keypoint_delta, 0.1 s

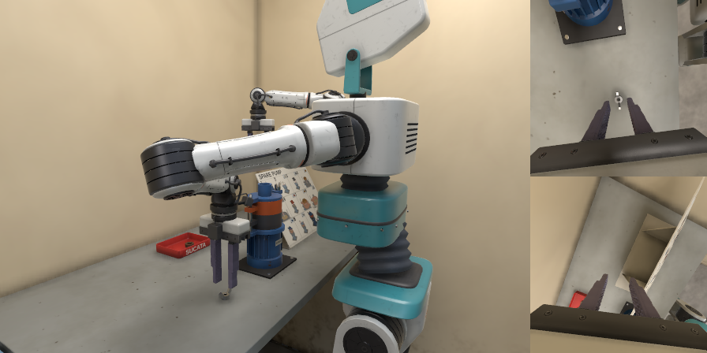R -29 154 1401, 0 100 0, 96 0 -28, 50. L -101 404 818, 0 100 0, 84 0 -55, 40. Base. Camera 457, 0 16 99, 100 -1 0

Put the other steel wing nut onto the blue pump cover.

R500500500500500500500500500 L500508501 B500500500
